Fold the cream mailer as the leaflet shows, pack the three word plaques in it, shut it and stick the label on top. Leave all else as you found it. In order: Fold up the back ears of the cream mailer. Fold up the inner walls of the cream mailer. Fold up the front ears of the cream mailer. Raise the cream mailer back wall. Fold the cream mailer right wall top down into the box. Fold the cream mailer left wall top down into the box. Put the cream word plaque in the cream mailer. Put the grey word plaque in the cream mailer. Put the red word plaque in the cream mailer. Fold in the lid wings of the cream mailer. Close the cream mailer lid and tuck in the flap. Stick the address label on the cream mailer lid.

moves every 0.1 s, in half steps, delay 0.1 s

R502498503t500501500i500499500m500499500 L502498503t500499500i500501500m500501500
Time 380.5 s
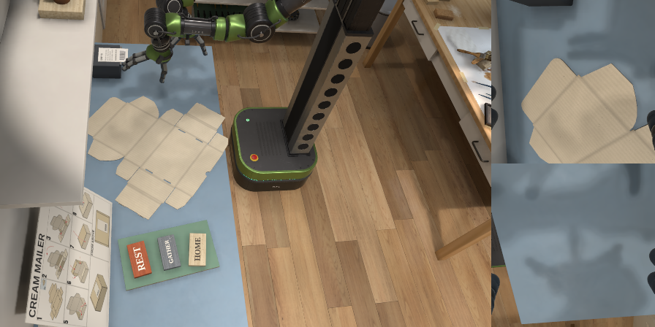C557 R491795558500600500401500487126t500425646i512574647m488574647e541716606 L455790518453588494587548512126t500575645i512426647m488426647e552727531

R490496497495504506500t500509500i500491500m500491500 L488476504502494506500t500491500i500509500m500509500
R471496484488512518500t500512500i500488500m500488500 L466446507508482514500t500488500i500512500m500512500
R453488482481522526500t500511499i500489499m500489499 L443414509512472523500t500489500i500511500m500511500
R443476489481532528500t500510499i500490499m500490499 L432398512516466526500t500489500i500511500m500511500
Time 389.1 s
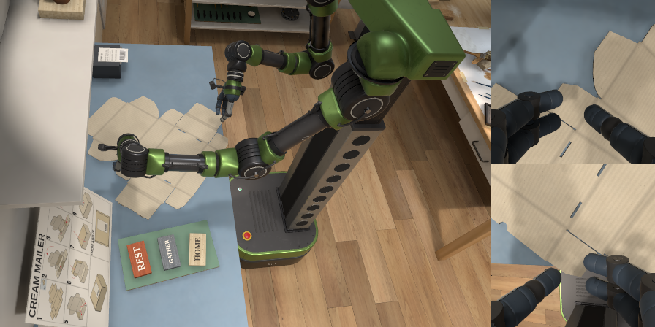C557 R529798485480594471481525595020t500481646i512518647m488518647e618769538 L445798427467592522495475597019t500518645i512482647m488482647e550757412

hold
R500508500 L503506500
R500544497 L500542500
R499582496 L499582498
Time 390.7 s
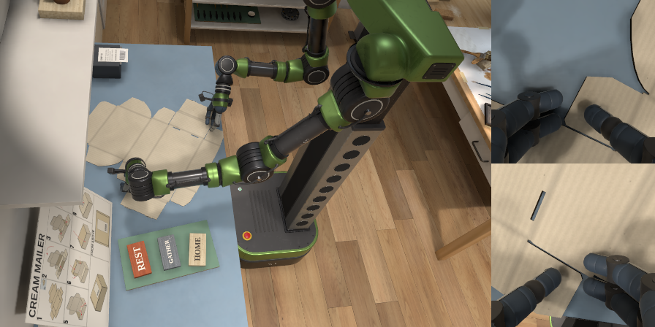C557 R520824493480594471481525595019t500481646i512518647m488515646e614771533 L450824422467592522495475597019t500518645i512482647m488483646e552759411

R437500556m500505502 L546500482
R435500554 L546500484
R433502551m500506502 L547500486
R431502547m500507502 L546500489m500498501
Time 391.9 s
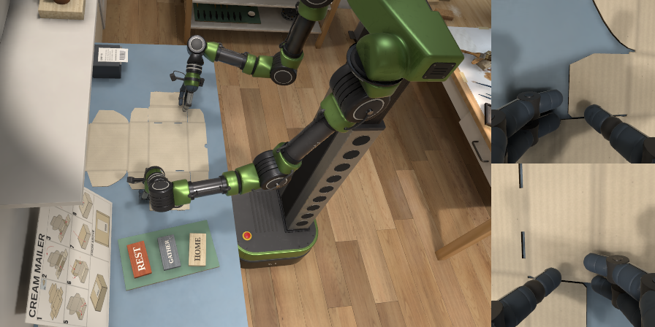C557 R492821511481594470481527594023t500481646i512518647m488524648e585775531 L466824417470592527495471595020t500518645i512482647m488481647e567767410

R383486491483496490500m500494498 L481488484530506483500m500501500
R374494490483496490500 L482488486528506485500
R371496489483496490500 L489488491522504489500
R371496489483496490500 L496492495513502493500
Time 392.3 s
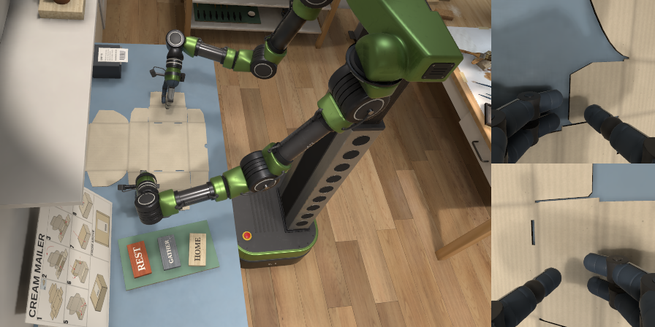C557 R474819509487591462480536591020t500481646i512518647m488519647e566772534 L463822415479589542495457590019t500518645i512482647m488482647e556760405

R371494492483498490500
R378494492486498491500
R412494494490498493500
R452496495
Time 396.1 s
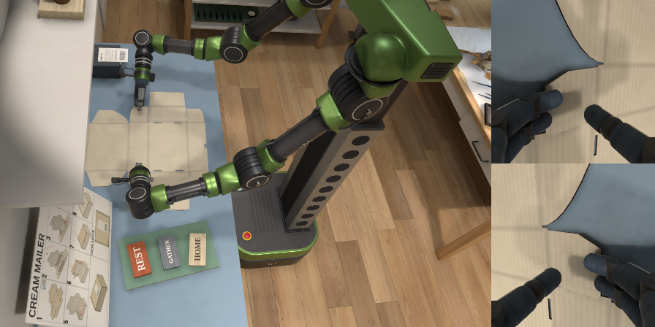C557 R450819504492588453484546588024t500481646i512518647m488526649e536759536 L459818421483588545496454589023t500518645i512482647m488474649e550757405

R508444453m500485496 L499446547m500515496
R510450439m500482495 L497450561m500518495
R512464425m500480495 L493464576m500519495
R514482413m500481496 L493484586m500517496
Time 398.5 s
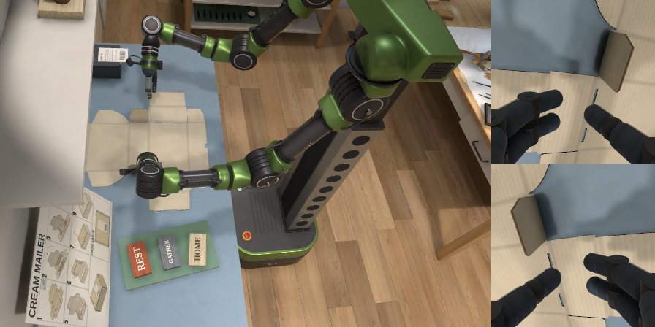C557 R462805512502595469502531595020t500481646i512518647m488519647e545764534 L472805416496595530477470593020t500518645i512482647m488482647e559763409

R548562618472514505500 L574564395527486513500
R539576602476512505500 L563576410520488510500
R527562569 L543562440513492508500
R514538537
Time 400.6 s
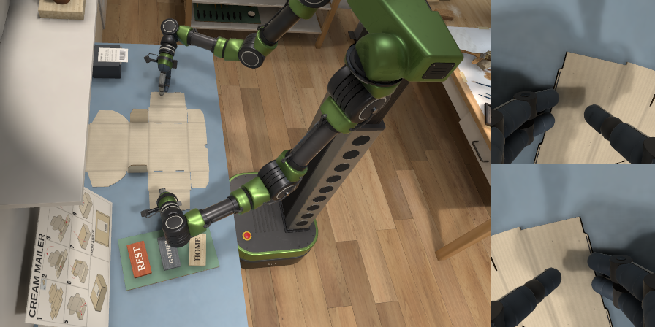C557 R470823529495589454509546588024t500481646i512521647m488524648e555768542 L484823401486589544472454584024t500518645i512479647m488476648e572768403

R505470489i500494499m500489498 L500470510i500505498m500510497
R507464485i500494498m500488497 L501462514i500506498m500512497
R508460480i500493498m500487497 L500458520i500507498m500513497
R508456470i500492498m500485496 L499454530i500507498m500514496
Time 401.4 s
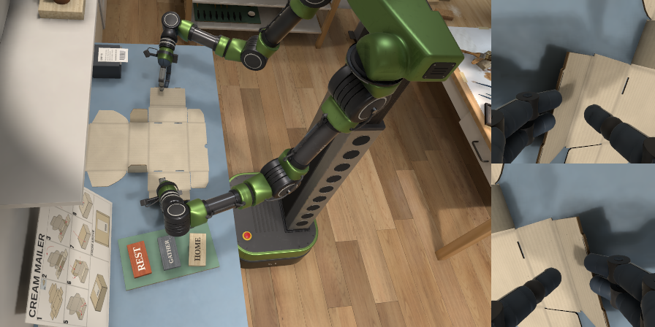C557 R471811524495589455509546589020t500481646i512516645m488520648e557769540 L484811405485589543472454585021t500518645i512483646m488479646e574769406

R495486524t500486500i500521503m500508498 L501488477t500514500i500483501m500490500
R490516554i500524503m500509499 L503516446i500486501m500486502
R491542563m500507499 L507542438i500491501m500488502
R497546547i500505500m500507500 L507544455i500496500m500492501
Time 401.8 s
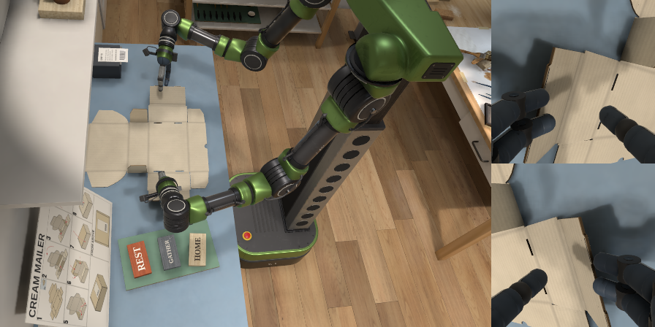C557 R470809524495588454509547588043t500467646i512530646m488525645e557769540 L483809405486588544472453584043t500533645i512470646m488476645e573769405

Ri500499500m500505502 Li500499500m500495501
Ri500497500m500503502 Li500501500
Rm500502501 L502502496
hold
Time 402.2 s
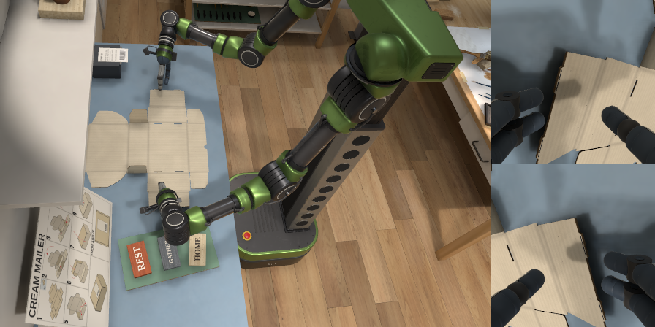C557 R469814530495588453509547588050t500466646i512534647m488532646e555768543 L484814400485588545472453584050t500534645i512466646m488468647e572768403

hold
R501522492 L500524503
R502544482500498500500 L497544507
R504548468 L496548522
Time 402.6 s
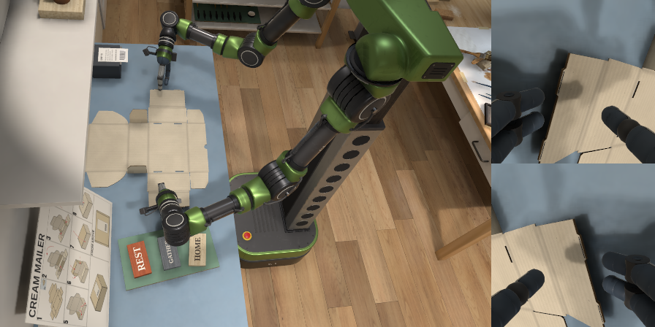C557 R469816530495588453509547588050t500466646i512533647m488533646e555768543 L484816399485588545472453584050t500534645i512467647m488467647e572768403

R506536457 L496536535
R508516443501500502500 L494516553
R511504433 L495504565
R513492429 L494492571
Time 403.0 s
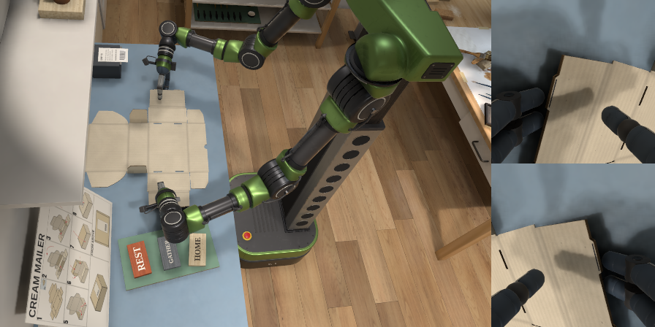C557 R469822523496588454508547588050t500466646i512533647m488533646e555768541 L483822405486588545472453584050t500534645i512467647m488467647e572768404

R511486430 L496486570
R509478444 L495476555
R507470458 L496470542500500500500
R505466469500500500500m500499500 L498466531
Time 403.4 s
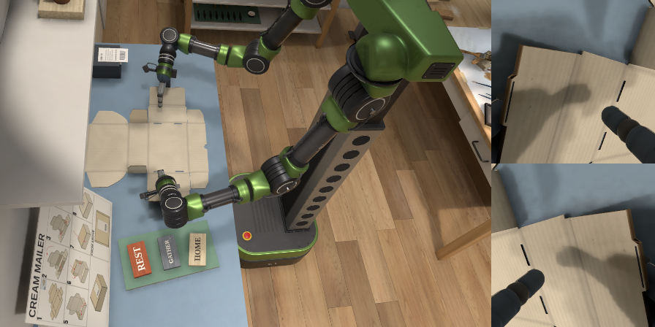C557 R471820513495589454508546588051t500466646i512533647m488534646e559770537 L482820415485588544472453584050t500534645i512467647m488466647e574769408

R506464474502500499500t500497500i500503500m500501500 L500464527497500500500t500503500i500497500m500498499
R505460472504500499500 L498460528494500499500m500500499
R507456468509500499500m500499500 L499456533490500497500
R505452459512500499500i500501500m500497500 L495452541489500495500i500499500
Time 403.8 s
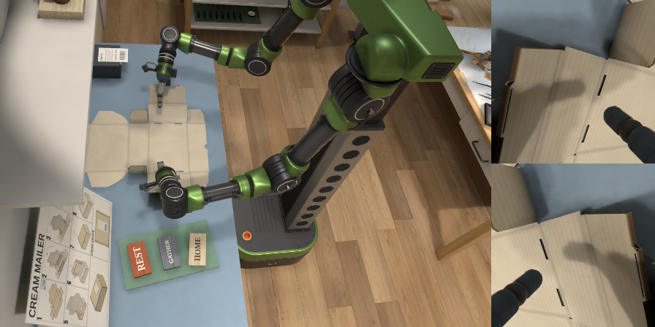C557 R471814508496589455508545589057t500464646i512536647m488539647e560771535 L481814419486589542472455585057t500536645i512464647m488460646e575770410

R507450451514500499500m500495500 L495450551486500495500m500505500
R507454438519500499500m500494500 L493454562481500494500m500506500
R509460427525500497500 L491460573477500492500i500501500m500507500
R510472419528500497500i500499500m500493500 L490472581473500490500m500508500
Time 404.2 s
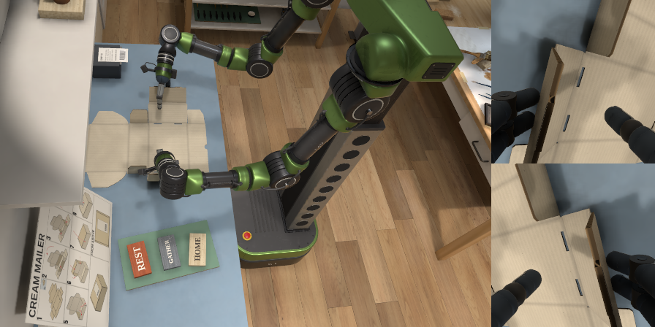C557 R472807501496593464509537593058t500463646i512537647m488539647e561771533 L480807427489593534471464589058t500536645i512463647m488460646e575770413

R511482413530500498500m500493500 L489484587471500491500m500508500
R510494411529500499500m500493500 L490494589474500491500
R511500416524500500500 L490500586478500494500m500505500
R509502437 L493504562485498496500
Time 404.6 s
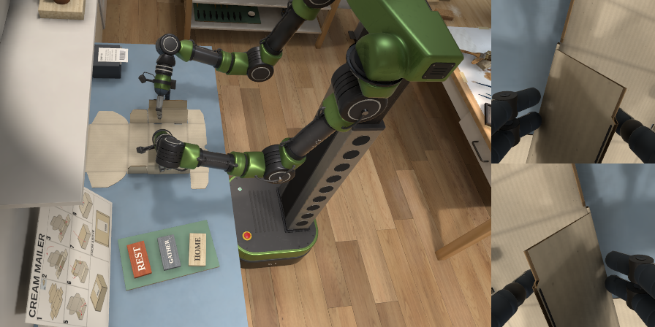C557 R473804488498598480509521597055t500463646i512536647m488534647e560771528 L479804440494598520470479593055t500536645i512464647m488466646e572770418

R505504472t500501500 L498504528
R501506529498502501500t500504499i500497499m500497499 L509506471501500502500t500496500i500503500m500503500
R498510583491500504500t500506499i500495499m500496499 L519510420509500506500t500494499i500505499m500504499
R502516619483500507500 L530516385514502512500
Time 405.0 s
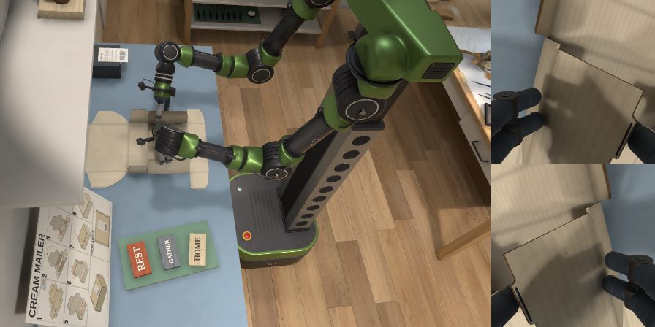C557 R474805485498599484509517598051t500465645i512535646m488532646e560770525 L478805443495599516469484594051t500535645i512465647m488468646e571769421

R511520632481496511500t500505499i500496500m500496500 L542520374516504516500t500495500i500505500m500504500
R538520618480494517500t500505499i500496500m500496500 L564518394515506521500t500496500i500504500m500504500
R566516595482490520500t500505500i500496500m500495500 L587516422513508525500t500495500i500504500m500505500
R600514566483488524500t500505500i500495500m500495500 L614514460510512527500t500494499i500505500m500506500
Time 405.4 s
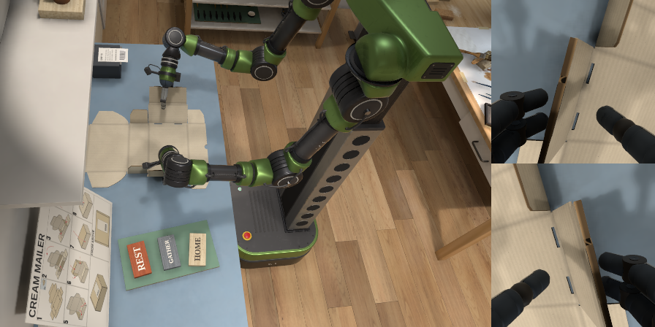C557 R476808504492596473506527596040t500472644i512530646m488528646e565772531 L485808425487596524473473592040t500529645i512470646m488472646e578771416

R622510546484486526500t500500501i500498501m500499501 L630510485508514529500t500499501i500502501m500501501
R631512534483484527500t500503501i500491501m500497501 L635512499509518530500t500497501i500509501m500503501
R623516527483482527500t500503501i500496501m500496501 L626516503512518531500t500497501i500504500m500504500
R588524520484484522500i500495500m500495500 L592524501513516525500t500496500i500506500m500505500
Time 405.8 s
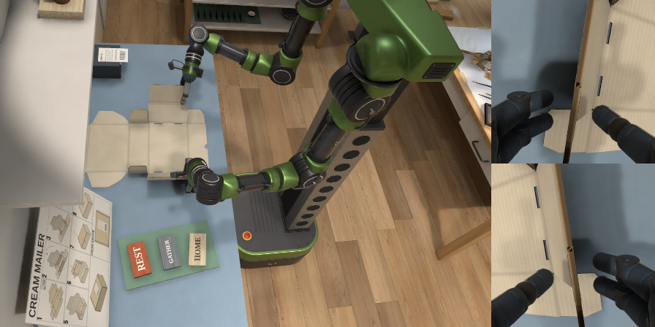C557 R494810512481591464494536593032t500475645i512524647m488524647e585775531 L504810421474591531485465592031t500525645i512476647m488476647e598775419

R551530515484488516500t500504500i500496500m500495500 L552530497511512519500t500495500i500504500m500505500
R523534511487490509500t500505499i500495499m500496499 L524534495509510513500t500493498i500506499m500505499
R509534509489492508500t500513496i500489497m500490497 L511534495508506511500t500498500i500502500m500502500
R504526505t500502499i500498499m500497499 L506524495507504507500t500494498i500506498m500505498
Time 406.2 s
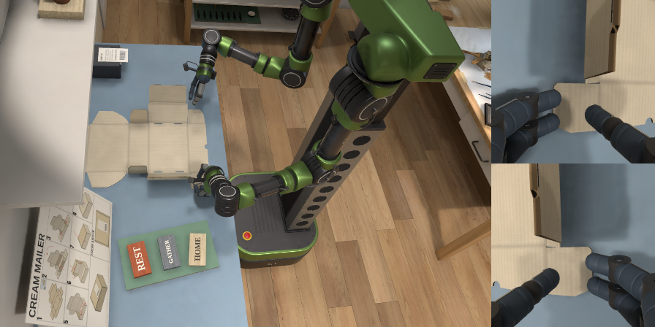C557 R503815514475586455484542589021t500481645i512518646m488518646e595775528 L513815421466586539496458591019t500518644i512482646m488482646e609775424

Rt500507498i500494498m500494498 Lt500501501i500499500m500500501
R504504502t500495503i500504502m500504502 L504504499t500502501m500499501
Rt500496502 Li500498501
Rt500495502
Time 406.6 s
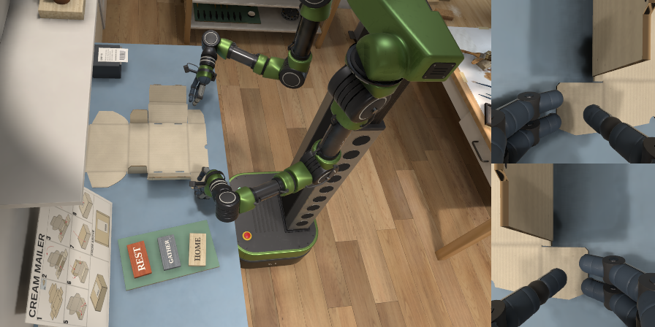C557 R503817514475584452481544588014t500484645i512515646m488515646e595775528 L513817421465584541498455589019t500518645i512482646m488483647e609775424

Ri500502500
hold
hold
R503510498 L502510503
R505524494 L504524505498502501500
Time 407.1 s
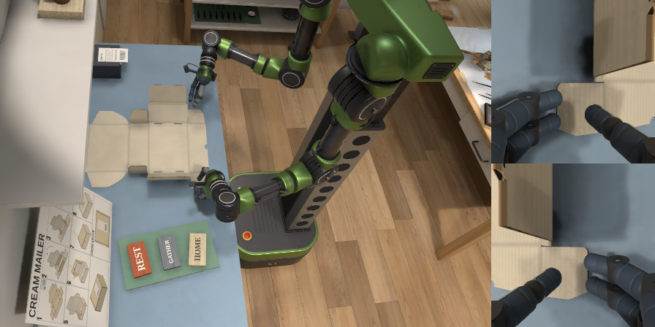C557 R503817514475584452482544588020t500481646i512518646m488518647e595775528 L513817421465584541498455589020t500519645i512482647m488482647e609775424

R506534491 L503534508
R505536489498500501500 L503536508
R504526485 L501526514
R506514481 L500514520
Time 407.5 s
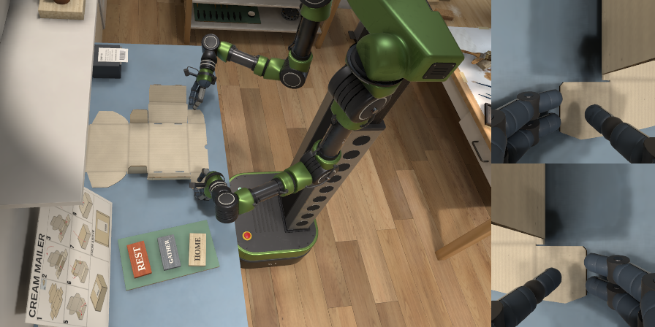C557 R503821513475584452482544588020t500481646i512518646m488518647e596775528 L513821422465584541499456590020t500519645i512482647m488482647e609775424

R505502479 L499502523
R506496481 L500496520
R504496485
R505498489m500497499 L500496510
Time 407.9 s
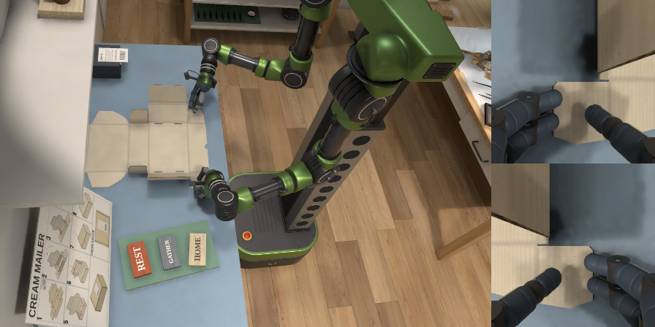C557 R504823510474584452481544588021t500481646i512518646m488520647e597775528 L513823424465584541499456590021t500519645i512482647m488480647e610775424

R503492493 L500492507m500505499
R503484493m500493498 L500482507m500506499
R503470490m500491498 L499470508m500508498
R503460488m500489498 L499458513m500510498
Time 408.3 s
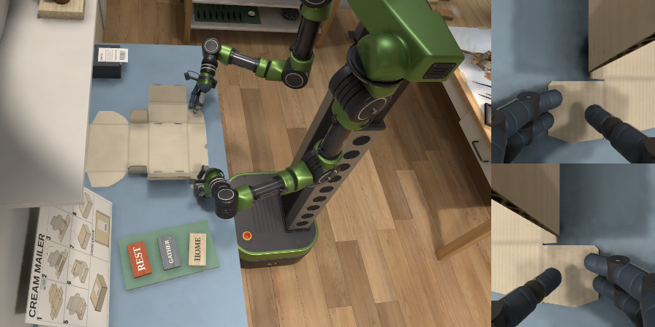C557 R504822509474584452481544588023t500481646i512518646m488525648e597775528 L513822425465584540499456590023t500519645i512482647m488476648e610775424

R506452478m500487497 L501452522m500512497
R507446468m500485496 L499446533m500514496
R508446453m500483496 L497446547m500517496
R508452440m500480495 L494452561m500519495
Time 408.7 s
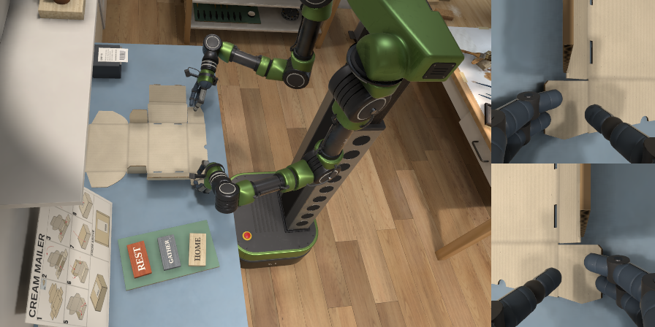C557 R504815507474584453481543588025t500481646i512518646m488527648e599775528 L513815427465585540499457590025t500519645i512482647m488472649e611775424

R512466425496500498500m500479494 L493464576m500522494
R511482416m500482495 L492482585m500519495
R512502417493500497500 L492502582507500500500
R511518426490498500500m500498500 L493518576508502501500m500502500
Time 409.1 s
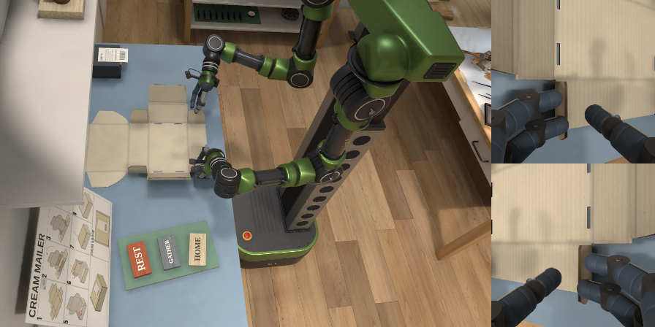C557 R505808497475585453482544588015t500481646i512518646m488508643e601774529 L512808437465585540499457590015t500519645i512482647m488491643e614775424

R511534430487498499500m500501501 L494534571512502503500m500499501
R512546435486496501500m500504502 L496546567515504504500m500496501
R511558440488496501500m500506503 L496560560m500494502
R511562453m500508503 L498562548507502503500m500492502
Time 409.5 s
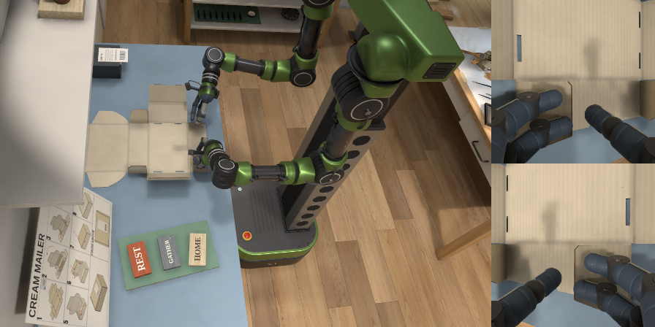C557 R506812486476582448481548585015t500481646i512518646m488508644e603774531 L510812449465582545500452588015t500519645i512482647m488492644e615774423

R510532480503498510500m500508502 L505532521494502509500m500492503
R511494509515498521500m500508502 L513492493480504517500m500492502
R512468531524500530500m500507501 L519468474469502522500m500493502
R511462539528502532500 L521462465466496525500
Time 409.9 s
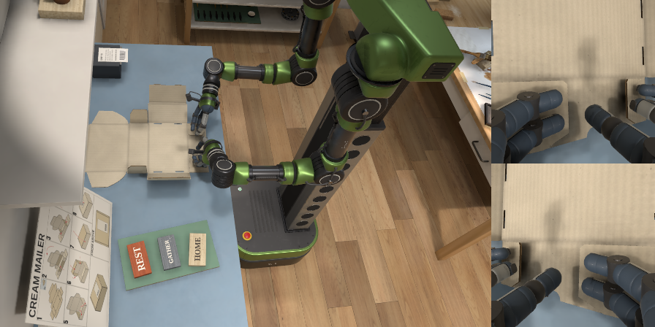C557 R507819481473581447478548585018t500481646i512518646m488515646e604774532 L510819454463581545503453588019t500519645i512482647m488485646e616774422

R508470541529508531500m500504501 L518472463465490523500m500496501
R502480540529514531500t500504500i500496500m500497500 L512480462466486525500t500496500i500504500m500503500
R499490536528518532500t500505500m500495500 L507490465466484525500t500495500i500505500m500505500
R499496533526520533500t500505500i500496500m500494500 L507496468467482526500t500495500i500505500m500506500
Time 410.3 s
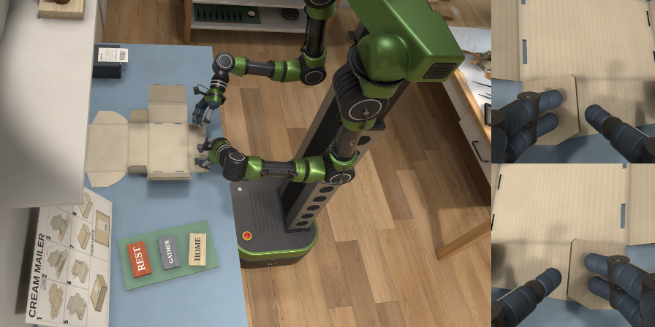C557 R508814487458582461474530592020t500482646i512517646m488520647e613772533 L513814448451582528505471595020t500518645i512483647m488481647e625773423

R500502527525520534500t500505500i500495500m500494500 L506500474467480526500t500495500i500505500m500506500
R500504524523520532500t500505500m500494500 L505504476470478527500t500495500i500505500m500506500
R499506523522520534500t500505500i500495500m500494500 L505506476470478527500t500495500i500505500m500506500
R498506521521520532500t500505500i500495500m500494500 L505506479471480525500t500495500i500505500m500506500
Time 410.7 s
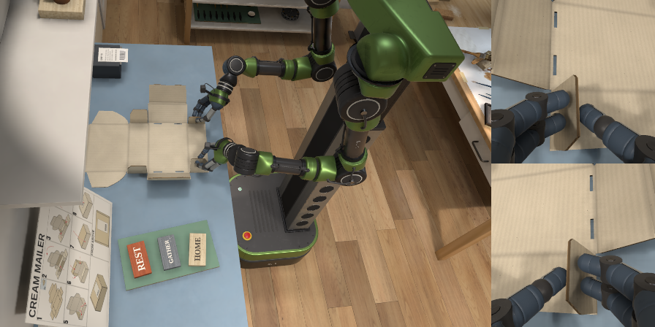C557 R508814492441578478480512597007t500488646i512512646m488512647e622769536 L513814443438578508498488599006t500512645i512489647m488488647e634770421

R499504516516516526500t500503500i500495500m500499500 L504506485480484520500t500495500i500505500m500501500
Rt500500499i500495500 Lt500492496i500506497m500507497
Rt500506497i500497498m500494497 Lt500484491i500513493m500514493
Rt500515492i500490494m500487494 L499502498498500501500t500478486i500520489m500519490
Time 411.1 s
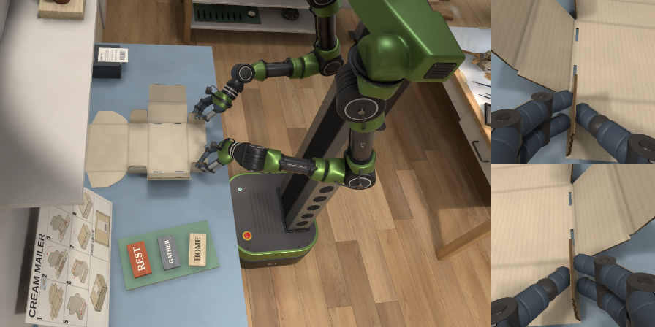C557 R507814495429570491488501599001t500491646i512508647m488510647e627766542 L513814440429570493489500599000t500508646i512492647m488491647e640768417

Rt500523487i500484491m500482491
Rt500524486i500481490m500481490 Lt500479487
Rt500523487m500481491 Li500520490
Lt500479488
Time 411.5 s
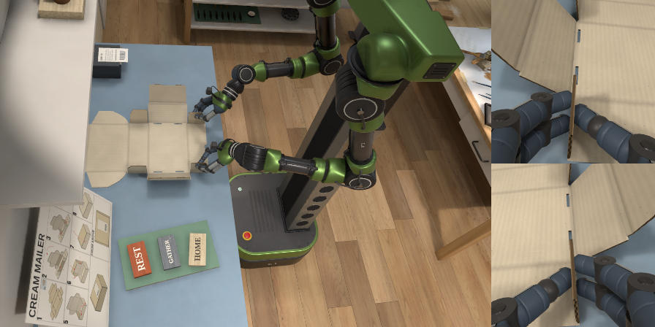C557 R507814495428569492489500599000t500494644i512508646m488507646e627766542 L513815439429570492489500599000t500506644i512492646m488493646e640768417

R499498498500500497500 L498498501499500498500
R492494496504500485500 L491494501499498486500
R482490496507502473500 L483490500499498471500
R474486494511506460500 L473486497500496458500
R469486495513508453500 L469486495498494452500
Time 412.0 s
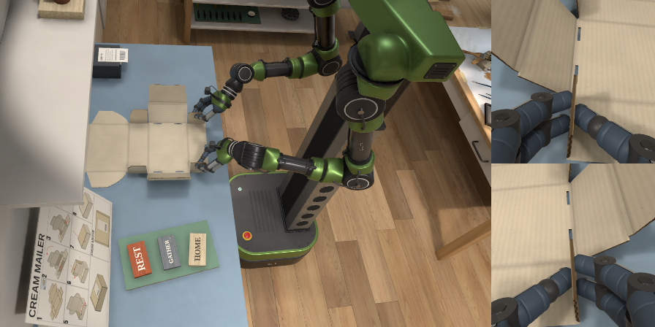C557 R506814495432573493489499599000t500494644i512508646m488508646e624767541 L512814440433573491489501599000t500506644i512493646m488493646e637769417

R469488495514508451500 L466488495498494450500
R468490496515506452500 L468490496497494448500
R468492496515504452500 L468492496497496448500
R468494496517504451500 L468494496495496449500
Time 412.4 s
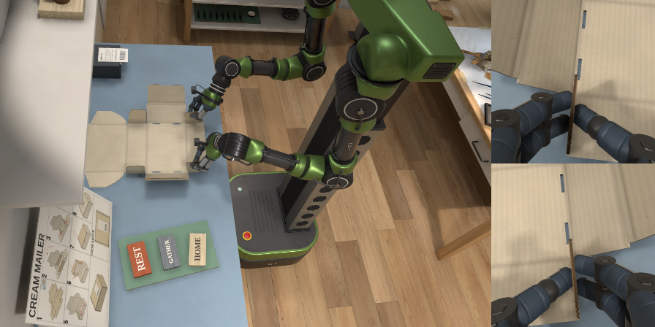C557 R502813494453588501492495600000t500494644i512507646m488508646e609773537 L508813439454588489487506599000t500506644i512493646m488492646e621774419

R468496496517504451500 L468496496495496449500
R465500496517504451500 L465500496495498449500
R459506495519502454500 L459506495492498451500
R454514494520502459500t500521488m500480490 L455512496490498455500
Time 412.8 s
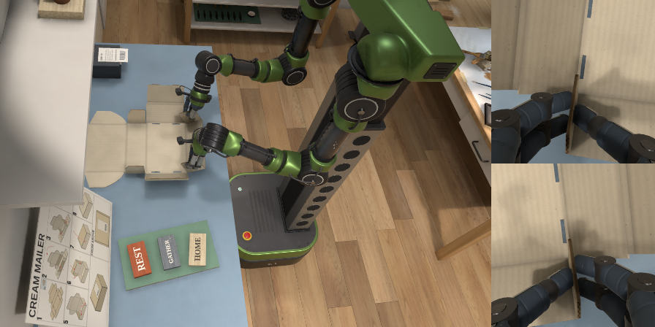C557 R497812494476597509492489599000t500494644i512507646m488507647e589775531 L503812439479597486487512598000t500506644i512493646m488492646e601775421

R450524492516502478500 L449524495489498474500
R448536493512502499500 L447534494488500497500t500480489i500521489
R451548493505500521500 L450548496490500520500
R460552496500500534500t500519490i500479489m500479489 L459552495492500533500t500486493i500517492m500515494
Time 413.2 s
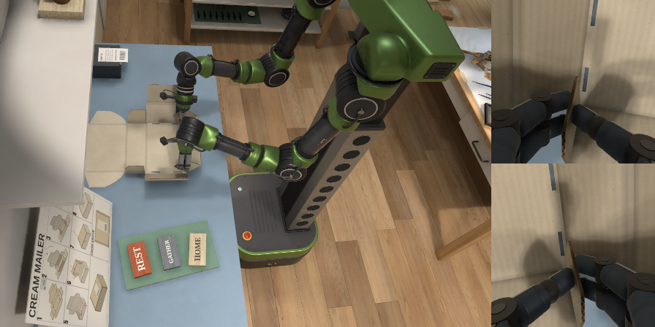C557 R490813493492598518491481598000t500495643i512508646m488508646e573774526 L496813438496598480488519597000t500505643i512492647m488492646e584773423

R476542498498498531500 L476542498495500531500t500496498i500506497m500506498
L489524498t500502501i500500499m500500499
Rt500518491i500477487 L497512500t500503501i500499499m500499500
R500510500 L499498498t500504500i500498499m500498499
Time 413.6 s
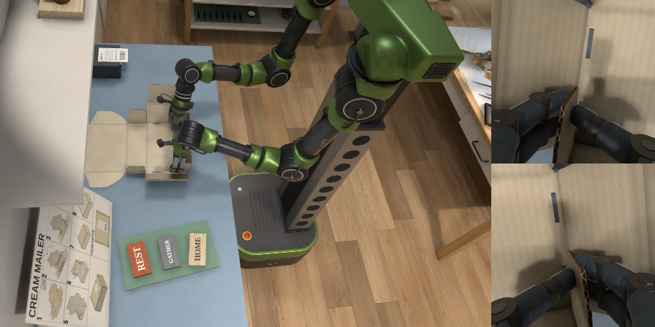C557 R484819492478596519494479598000t500496643i512509647m488508646e576774526 L490819437483596477485521597000t500505643i512490648m488490646e587774423

L494464499502500499500t500504500i500497500m500497500
L487428499501500492500t500512501i500491500m500491500
Rt500517492 L462418495503500483500t500510502i500492500
L433430489502500476500t500508502
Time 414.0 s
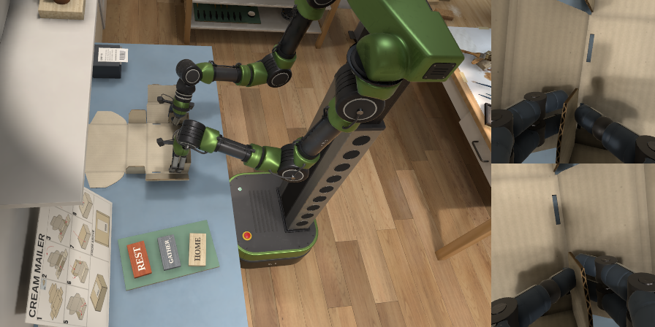C557 R484819492477596519494479598000t500495643i512509647m488508646e576774526 L489815437483596477485521597009t500512644i512486647m488486646e586773423

L407448483504500468500i500498500
L392462479504500465500
L386474479505500462500t500501500
L387482480505500462500
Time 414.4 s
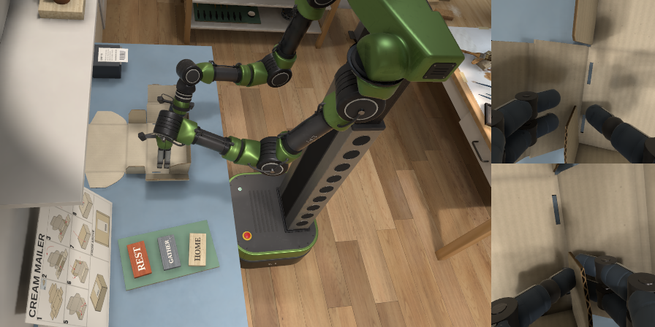C557 R484819492477596519494479598000t500495643i512509647m488508646e576774526 L477806435498598478488521597022t500520645i512480647m488481646e565766424

L401486482504500465500
L416490486504500468500
Rt500517492i500476486m500478489 L430492489505502472500
L450494492503502480500
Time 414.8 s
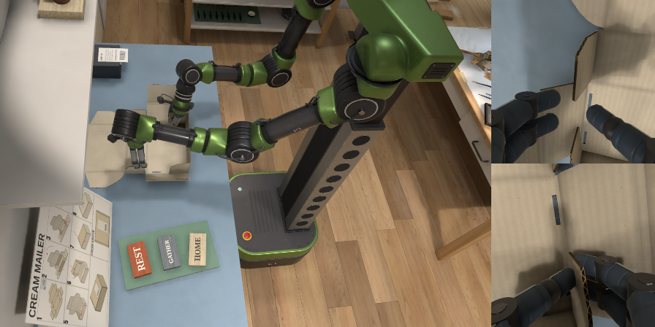C557 R484819492477596519494479598000t500495643i512509647m488508646e577774526 L461804432517597481493521597023t500520645i512480647m488480646e539749423

L474496494502500489500
hold
hold
L503498500
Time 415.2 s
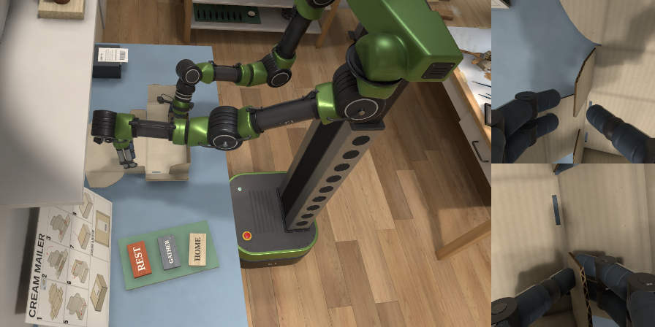C557 R484819492477596519494479598000t500495643i512509647m488508646e577774526 L454803431526595482495520598023t500520645i512480647m488480646e527735423

hold
Rt500516493
R500510500499500498500 L502512499500500503500
R497514500500500490500t500515494m500479490 L500530497499500506500
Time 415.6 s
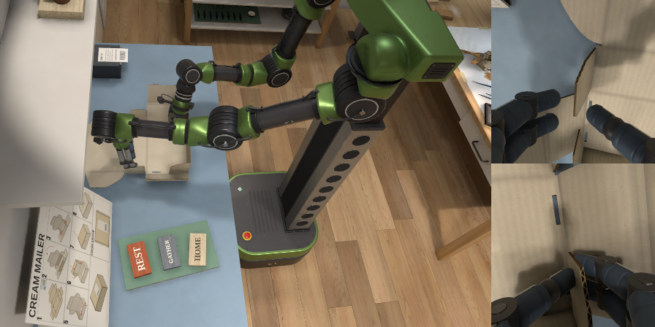C557 R484819492477596519494480598000t500495643i512509647m488508646e577774526 L454803431526595482495520598023t500520645i512480647m488480646e527735423

R496516501501500484500 L500548497499500506500
R493518500503500480500 L500556497500500507500t500499500i500502500m500501500
R496516501501500484500 L502546499499500506500t500495500i500506500m500504500
L501528502
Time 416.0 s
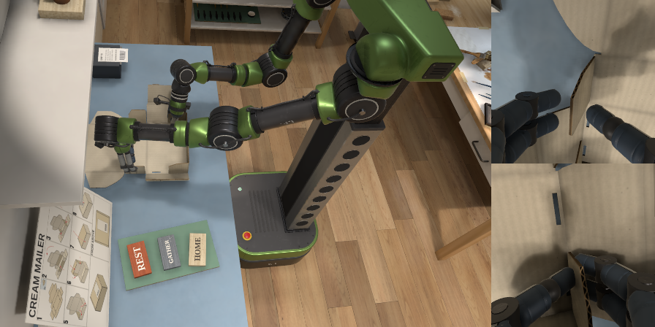C557 R483820492486597520492479597000t500495644i512509647m488508646e572774525 L454810431523596481494520598022t500520645i512481647m488481646e527735423

Lt500495500i500506499m500504500
L502502506t500495500i500506499m500504500
L502498506t500495500i500505500m500504500
L500498507t500495500i500504500m500504500
